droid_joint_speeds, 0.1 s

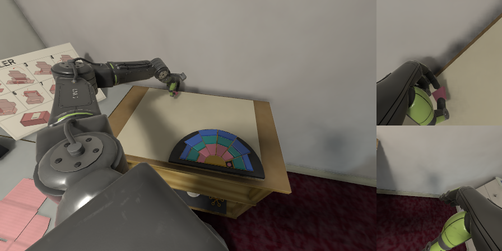R joints 77 42 -47 107 -123 103 -133, 520 -205 257, 0 0 -100, 100 0 0, 96, tips 15 -12 123, 21 106 124, 4 106 125, -13 107 122, -28 104 102. L joints 81 79 -96 80 69 -43 37, 504 573 44, 0 0 -100, -92 -40 0, 9, tips 17 -29 107, 18 -63 108, 6 -44 65, -10 -41 58, -21 -39 52. Torso joints 311. Base. Head 44 49. Camera 78 56 537, 47 46 -75, 70 -72 0

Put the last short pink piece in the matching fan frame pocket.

[0.00, 0.00, 0.00, 0.00, 0.00, 0.00, 0.00, 0.00, 0.000, 0.000, 0.000, 0.000, 0.000, 0.000, 0.000, 0.000, 0.000, 0.000, 0.000, 0.000, 0.000, 0.000, 0.000, 0.05, 0.24, 0.12, 0.76, -0.12, -0.18, -0.02, 1.00, 0.000, 0.000, 0.000, 0.000, 0.000, 0.000, 0.000, 0.000, 0.000, 0.000, 0.000, 0.000, 0.000, 0.000, 0.000, 0.000, 0.000, 0.000, 0.00, 0.00, 0.00]
